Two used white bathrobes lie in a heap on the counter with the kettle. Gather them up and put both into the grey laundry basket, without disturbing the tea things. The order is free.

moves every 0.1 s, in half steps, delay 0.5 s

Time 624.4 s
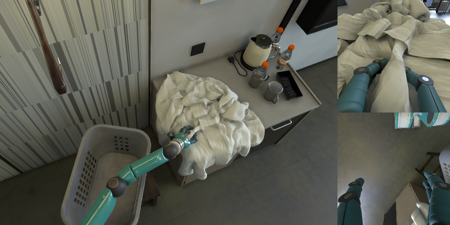C561 R544838258500600501416500554126t500425646i512574647m488574647e598815219 L554846410557548567571512430017t500512645i512484648m488471651e459825330

L491416488501500498500m500521492
L486406485504500493500
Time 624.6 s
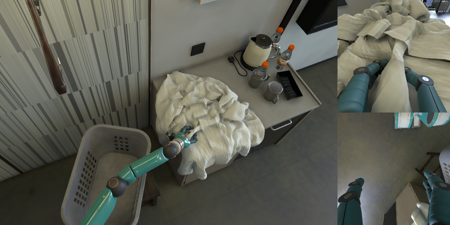C561 R544838258500600501416500554126t500425646i512574647m488574647e598815219 L554846410557548566571512430015t500512645i512484648m488475651e459825330

L481402480507502488500
L476398477511502485500
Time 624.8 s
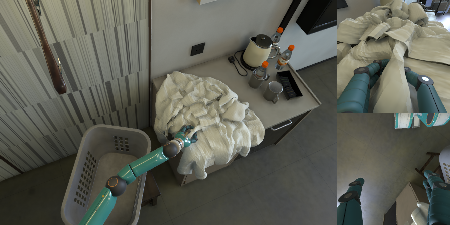C561 R544839258500600501416500554126t500425646i512574647m488574647e598815219 L554842410557549566571511430012t500512645i512485647m488481650e458823330

L475394475513502484500m500519492
L477394473512502482500
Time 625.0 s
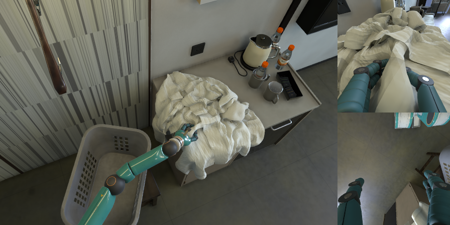C561 R544839258500600501416500554126t500425646i512574647m488574647e598815219 L553834409558548566571511430011t500512645i512485647m488483649e457820331

L477394473512500482500m500519492
L477394473512500482500
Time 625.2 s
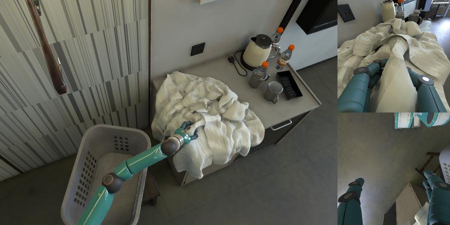C561 R544839258500600501416500554126t500425646i512574647m488574647e598815219 L551824407559545567571510430011t500513645i512485647m488483649e454817332

L476392471512502482500m500519492
L476394471512502482500
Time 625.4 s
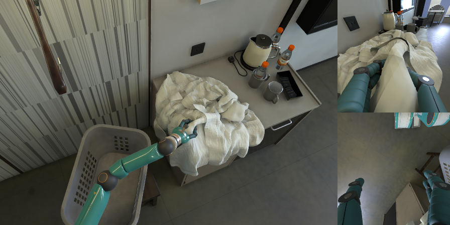C561 R544839258500600501416500554126t500425646i512574647m488574647e598815219 L548811404563538568571509430011t500513645i512485647m488484649e447813335

L477392473512502482500m500518491
L477394473512502482500i500518491m500518491
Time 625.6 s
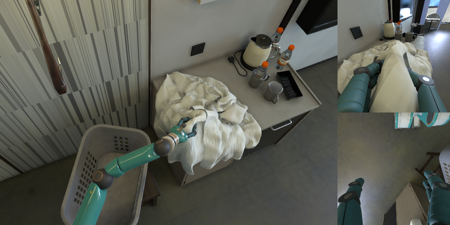C561 R544839258500600501416500554126t500425646i512574647m488574647e598815219 L546803402564533569571508430011t500513646i512485647m488485648e445811335

L475392473514502482500i500517491
L476394471514502482500m500520491
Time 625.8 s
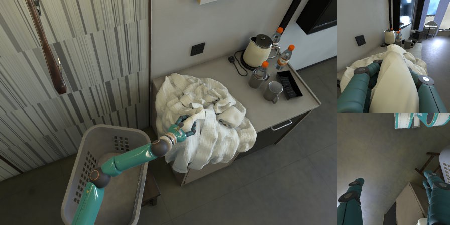C561 R544839258500600501416500554126t500425646i512574647m488574647e598815219 L544792399566526570571506430011t500513646i512485647m488485648e442809336

L477394473512500482500
L477394473512500482500m500520490
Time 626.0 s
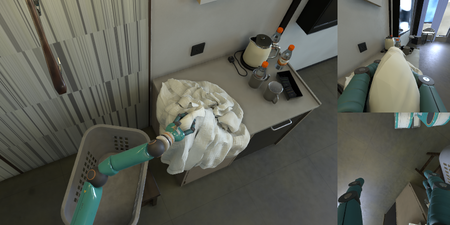C561 R544839258500600501416500554126t500425646i512574647m488574647e598815219 L542781396568519571571505430009t500514646i512488646m488486647e439806336

L479404474513502484500
L482422480509502487500
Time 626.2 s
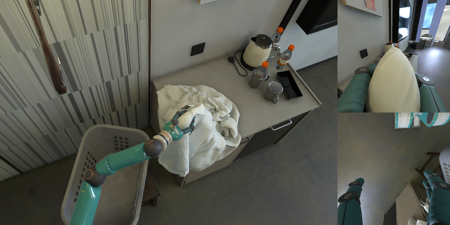C561 R544839258500600501416500554126t500425646i512574647m488574647e598815219 L539767393570510571571503430009t500513646i512488646m488485647e437802335

L489450488506500490500m500521490
L496474493
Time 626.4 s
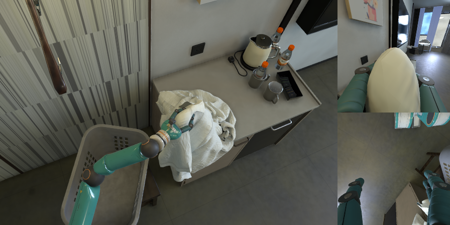C561 R544839258500600501416500554126t500425646i512574647m488574647e598815219 L537759391570505571571502429009t500514646i512489646m488485646e436800335

hold
hold
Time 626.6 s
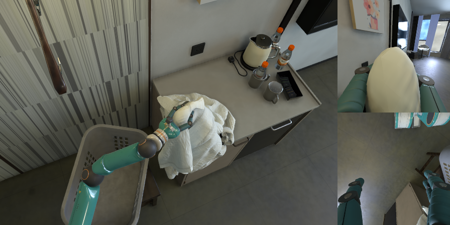C561 R544839258500600501416500554126t500425646i512574647m488574647e598815219 L534746388571496571571501429009t500514646i512489646m488486646e436796334

Lm500521490
L498496499
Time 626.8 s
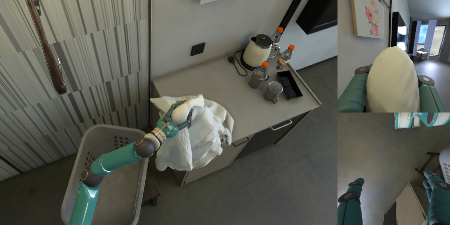C561 R544839258500600501416500554126t500425646i512574647m488574647e598815219 L533741387571493570571500429009t500514646i512489646m488486645e436795333

L498496499
hold
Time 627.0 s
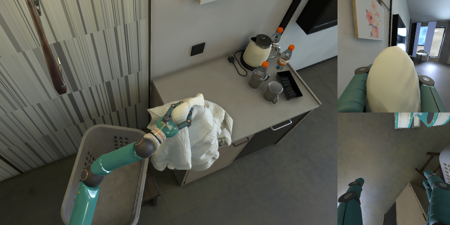C561 R544839258500600501416500554126t500425646i512574647m488574647e598815219 L533739386571492570571500429009t500514646i512489646m488486645e436794333

L499494496
hold
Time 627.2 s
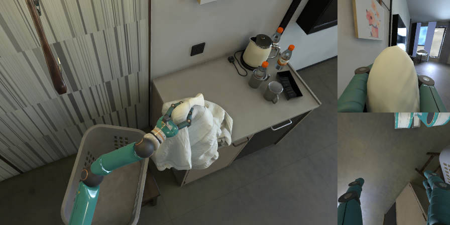C561 R544839258500600501416500554126t500425646i512574647m488574647e598815219 L533739386571492570571500429009t500514646i512489646m488486645e436794333

hold
hold
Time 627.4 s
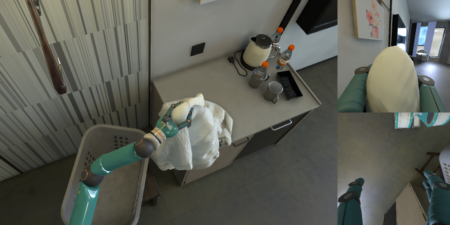C561 R544839258500600501416500554126t500425646i512574647m488574647e598815219 L532740386571492570571500429009t500514646i512489646m488486645e436794333

hold
hold
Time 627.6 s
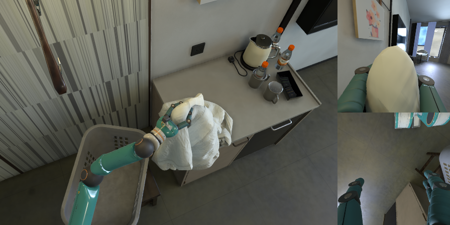C561 R544839258500600501416500554126t500425646i512574647m488574647e598815219 L532740386571492570571500429009t500514646i512489646m488486645e436794333

hold
hold
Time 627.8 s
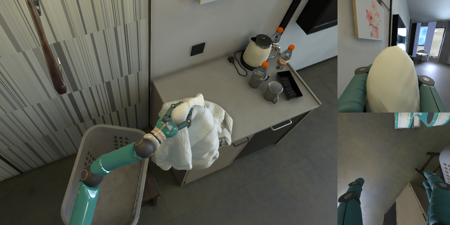C561 R544839258500600501416500554126t500425646i512574647m488574647e598815219 L532740386571492570571500429009t500514646i512489646m488486645e436794333

R500496498 L500492498
R500488498e499490496 L497482497e501492498
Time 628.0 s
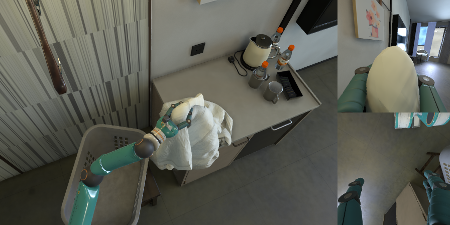C561 R544839258500600501416500554126t500425646i512574647m488574647e598815219 L532740386571492570571500429009t500514646i512489646m488486645e436794333

R500478498e496478493 L497470495e500480494
R497468497e496468491 L496460493503500497500e500468492
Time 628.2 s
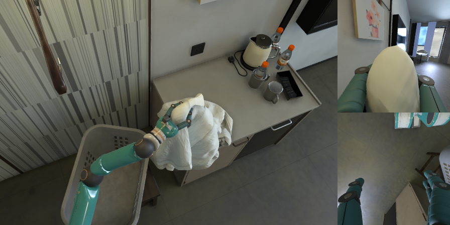C561 R544839258500600501416500554126t500425646i512574647m488574647e598815219 L532740386571492570571500429009t500514646i512489646m488486645e436794333

R497460497e494460491 L499454494e501460489
R500452498502500500500e492454492 L499446496e502452485
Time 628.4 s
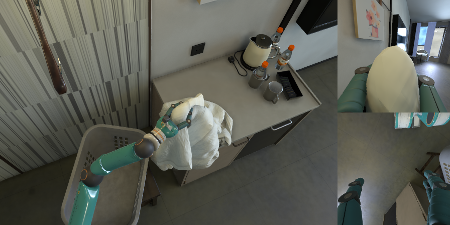C561 R544839258500600501416500554126t500425646i512574647m488574647e598815219 L532740386571492570571500429009t500514646i512489646m488486645e436794333

R500448498e492454492 L497440495e504450484
R500454498e492458492 L497448495e503454487
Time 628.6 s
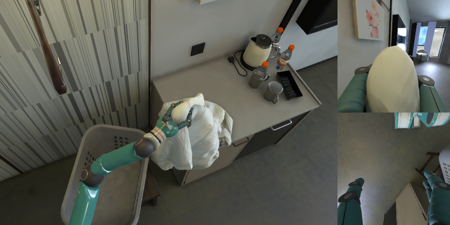C561 R544837258500600501416500554126t500425646i512574647m488574647e598814219 L532738386571492570571500429009t500514646i512489646m488486645e436793333

R500458500e492456492 L500454498501500498500e499452488
R500464498e494462491 L500460498e499458490
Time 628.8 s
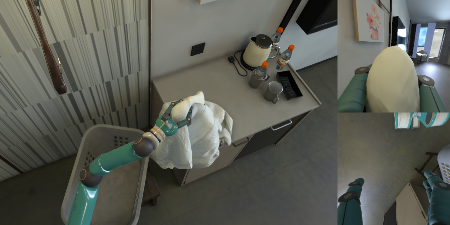C561 R544833257500600501416500554126t500425646i512574647m488574647e597811218 L532733385570491570571500429009t500514646i512489646m488486645e436790332

R500466498e494466493 L500460498e502462491
R500464498e494466493 L500460498e501462489
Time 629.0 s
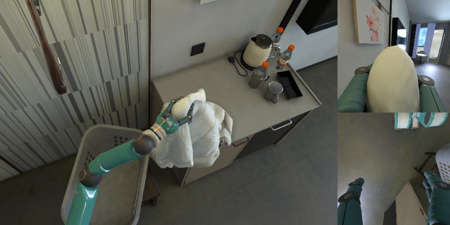C561 R544826257500600502416499554126t500425646i512574647m488574647e596803217 L532726385571491570571500429009t500514646i512489646m488486645e437782330

R500466498e494466493 L499460496e501464489
R500470498e494468493 L498464499e502466491
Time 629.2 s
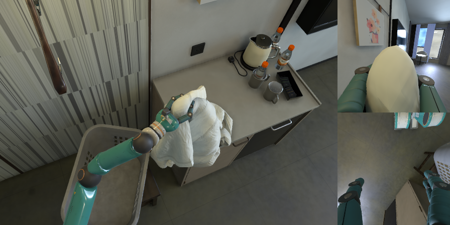C561 R544823257500600501416499554126t500425646i512574647m488574647e595801216 L532723385571491570571500429009t500514646i512489646m488486645e437779329

R498472500e494468493 L498466499e500466492
R498468500e494466493 L500462498e499462490
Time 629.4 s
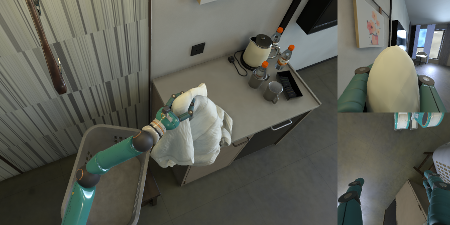C561 R544818257500600501416499554126t500425646i512574647m488574647e594795215 L532718385571491570571500429009t500514646i512489646m488486645e437773327

R500466498e494466493 L499462496e500464492
R500462498e494462493 L500458498e501460489
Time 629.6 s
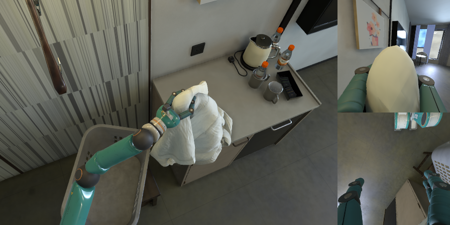C561 R544815257500600501416499554126t500425646i512574647m488574647e594793215 L532715385571491570571500429009t500514646i512489646m488486645e437771326

R500464500e494464493 L500460498e501460489
R500466500e495466495 L500460498m500521490e501462489
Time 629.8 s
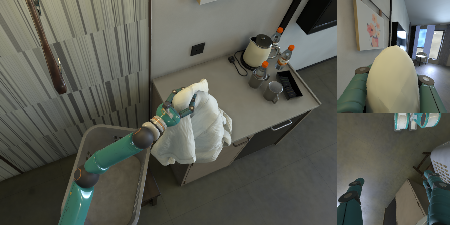C561 R544812257500600501416499554126t500425646i512574647m488574647e594790214 L532712385571491570571500429009t500514646i512489646m488486645e437767325

R500468498e495468495 L500466498e502466491
R500470498e495470495 L500466498e502468493
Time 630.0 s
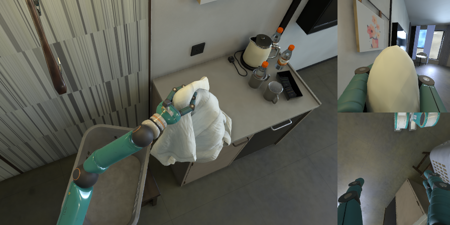C561 R544808258500600501416499554126t500425646i512574647m488574647e593786213 L532708385571491570571500429009t500514646i512489646m488486645e437763324

R500464498e495464495 L500460498e502462491
R500462498e495462495 L500456498e504458491
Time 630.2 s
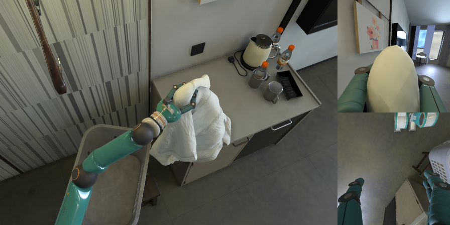C561 R544804258500600501416499554126t500425646i512574647m488574647e592782212 L532704385571491570570500429009t500514646i512489646m488486645e437759323

R500462498e495462495 L500456498e504456491
R500462500e495460495 L498458500e504456491
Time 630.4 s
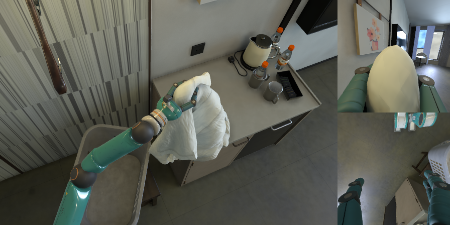C561 R544801258500600501416499554126t500425646i512574647m488574647e592778212 L532701385571491570571500429009t500514646i512489646m488486645e437755322

R500464500e495462497 L498460500e502462491
R500466498e497466497 L500462498e504464493
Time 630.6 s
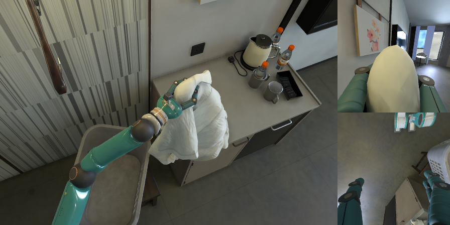C561 R544798258500600501416499554126t500425646i512574647m488574647e591775211 L532698385571491570571500429009t500514646i512489646m488486645e437751322

R500464498500500500500e495466497 L500462498e504462493
R500468498e495468497 L500464498e502464493
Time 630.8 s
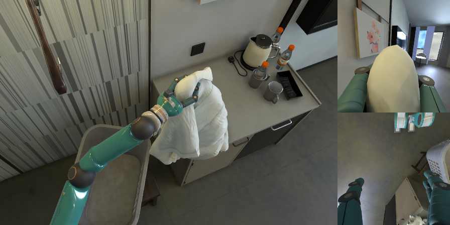C561 R544793258500600501416499554126t500425646i512574647m488574647e591771211 L532693385571491570570500429009t500514646i512489646m488486645e437747320

R500474498e497472495 L500470498e501468496
R500484498e496476493 L500478500e500476498
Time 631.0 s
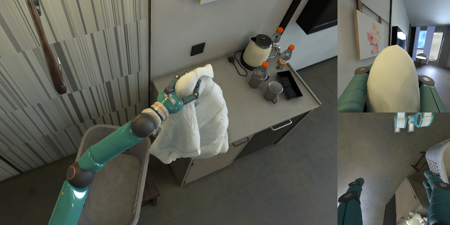C561 R544789258500600501416500554126t500425646i512574647m488574647e590767210 L532690386571491570571500429009t500514646i512489646m488486645e437742319

L500490500500500500500e500488500
hold
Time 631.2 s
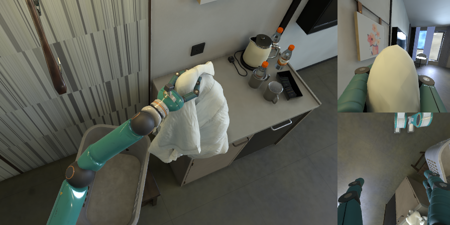C561 R544786258500600501416499554126t500425646i512574647m488574647e590763210 L532686386571491570571500429009t500514646i512489646m488486645e438738319

hold
R500496500500500500500
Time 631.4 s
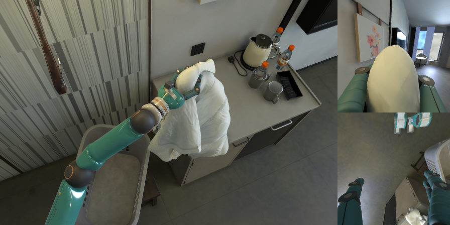C561 R544782258500600501416500554126t500425646i512574647m488574647e590760209 L532683386571491570571500429009t500514646i512489646m488486645e438735318

hold
hold
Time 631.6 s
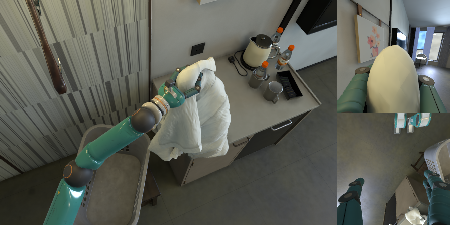C561 R544781258500600501416500554126t500425646i512574647m488574647e589757209 L532682386571491570571500429009t500514646i512489646m488486645e437732318

hold
hold
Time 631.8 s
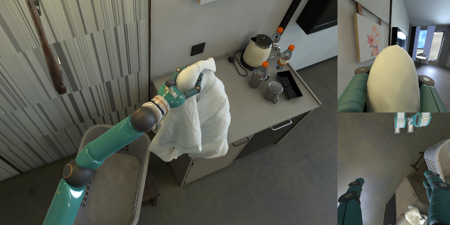C561 R544782258500600501416500554126t500425646i512574647m488574647e589757208 L532683386571492570571500429009t500514646i512489646m488486645e437732318

hold
hold
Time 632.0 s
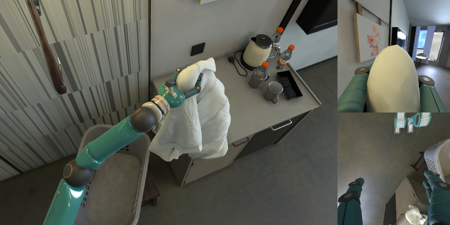C561 R544781258500600501416500554126t500425646i512574647m488574647e589757208 L532682386571492570571500429009t500514646i512489646m488486645e437732318

hold
hold
